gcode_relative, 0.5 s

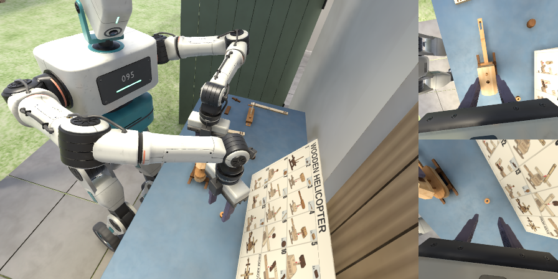R 571 -65 108, 0 0 -100, 94 -35 0, 57. L 412 81 115, 0 0 -100, 94 33 0, 43. Base. Camera 691 -408 733, -35 63 -69, 82 57 11

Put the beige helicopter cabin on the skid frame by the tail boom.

T2 G91 G1 X0.1 Y0.1 Z-30.7 A0.0 B0.0 C0.0 S33.5
